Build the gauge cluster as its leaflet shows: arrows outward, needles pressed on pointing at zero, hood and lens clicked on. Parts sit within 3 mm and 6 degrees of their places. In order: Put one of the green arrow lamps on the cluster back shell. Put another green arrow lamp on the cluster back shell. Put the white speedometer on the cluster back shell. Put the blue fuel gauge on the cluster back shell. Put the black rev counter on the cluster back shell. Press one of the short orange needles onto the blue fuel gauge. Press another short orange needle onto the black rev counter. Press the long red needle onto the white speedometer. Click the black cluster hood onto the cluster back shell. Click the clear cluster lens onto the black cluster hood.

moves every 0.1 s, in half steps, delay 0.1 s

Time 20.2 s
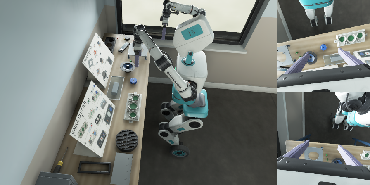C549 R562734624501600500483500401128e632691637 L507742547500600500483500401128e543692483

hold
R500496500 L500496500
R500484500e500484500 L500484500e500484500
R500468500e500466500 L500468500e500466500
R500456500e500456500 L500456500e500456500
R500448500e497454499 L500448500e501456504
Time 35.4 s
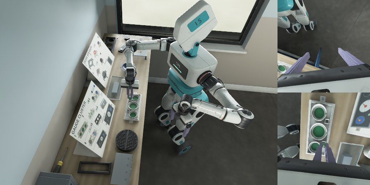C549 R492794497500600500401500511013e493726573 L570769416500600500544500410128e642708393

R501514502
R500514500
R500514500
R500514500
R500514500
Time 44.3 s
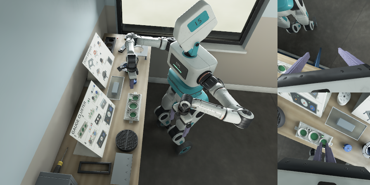C549 R495767498501600501483499599013e494712574 L570769416500600500544500410128e641708393

R478532400498520501500
R478554408499520503500
R481578430499522503500
R486590452498520501500
R492586475498516501500
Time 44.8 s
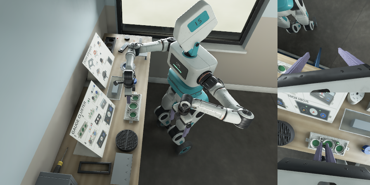C549 R490781474501600501504499600013e498717549 L570769416500600500544500410128e641708393

R495572491498512501500
R496542499498506501500
R498514501
hold
hold
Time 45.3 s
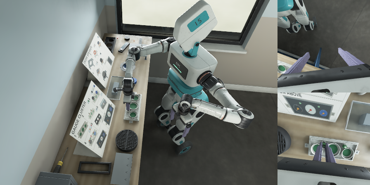C549 R490793472501600500511500599013e499724546 L570769416500600500544500410128e642708393

R498506501
R499512503
R501514502
R500514500
R500514500501502502500
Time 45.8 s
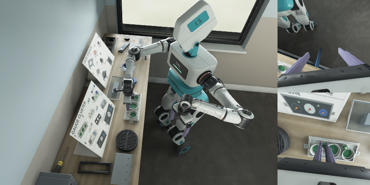C549 R489796472500600500511500599013e499725546 L570769416500600500544500410128e642708393

R500514500
R500514500
R500514500
hold
R500502500
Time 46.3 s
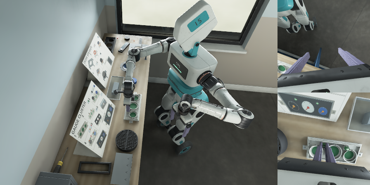C549 R489800472500600500512500599013e499727546 L570769416500600500544500410128e642708393

hold
hold
R500500500500500500510
hold
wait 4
R500470500500498500503
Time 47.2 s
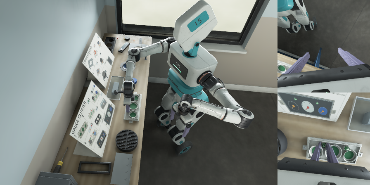C549 R489800472500600500512500599023e499727546 L570769416500600500544500410128e642708393

R496436501500496500520
R490410509499492503500
R479404520499488504518
R461412536502486506500
R445428552502486506517
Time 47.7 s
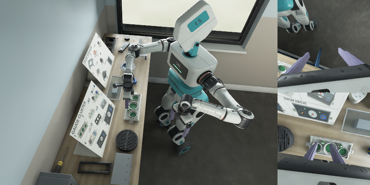C549 R487782474498600499506501600061e498718548 L570769416500600500544500410128e642708393

R431450565501486504500
R423470574501486504506
R419488575499486504500
R417496574500486506500
R414500571500486506500
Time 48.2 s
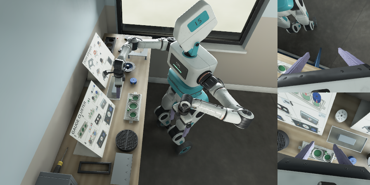C549 R468770491493600499492500600084e495713563 L570769416500600500544500410128e642708393

R411500567500486506500
R406500558500486506500
R401502545500486506500
R403512524499486504500
R407524505500488506500
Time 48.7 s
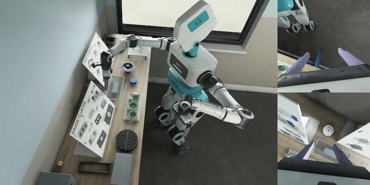C549 R443770508489599497479501598084e494713570 L570769416500600500544500410128e642708393

R425552497500488506500
R450582495500486506500
R471590495498486507500
R485576494498490507500
R494546496499494504500
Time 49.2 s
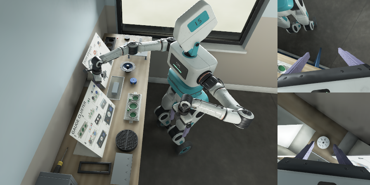C549 R426786508485599494467500594084e495721558 L570769416500600500544500410128e642708393

hold
hold
hold
R500520500
R500540500
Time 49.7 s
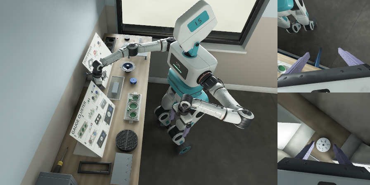C549 R425792508484598494464500593084e495724559 L570769416500600500544500410128e642708393

R502544499
R502534499
R500520500
hold
hold
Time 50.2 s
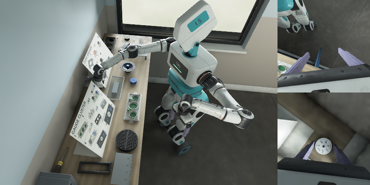C549 R425801508484598494464500593084e495729558 L570769416500600500544500410128e642708393

R499498498500500500483
hold
hold
hold
hold
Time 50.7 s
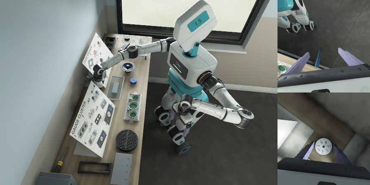C549 R425801508484598494464500593082e496729558 L570769416500600500544500410128e642708393

hold
hold
R500500500500500500494
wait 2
R502472499
R504442501
R513416500500496500500
R527410499500492500500
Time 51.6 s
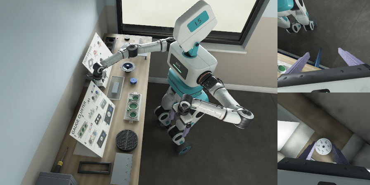C549 R425795508484598494464500593071e495726559 L570769416500600500544500410128e642708393

R556422498500490500500
R582446500500488500500
R597472500499488498500
R604488495499488498500
R606498488499488498500
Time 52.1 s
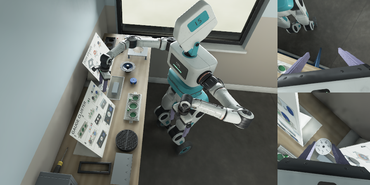C549 R442777508483598492455500590071e493718576 L570769416500600500544500410128e642708393

R603500481499488498500
R602502471501488497500e501490504
R599502463501490497500
R596500452499488498500
R591502445499488498500
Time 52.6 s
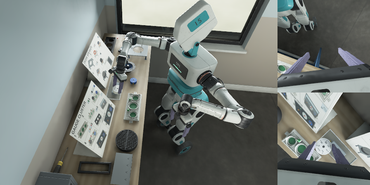C549 R470777502484598491446499584071e494716582 L570769416500600500544500410128e642708393

R586508442499488498500
R581516440500488500500
R572536445500488500500
R560556453500490500500
R537564471499492498500
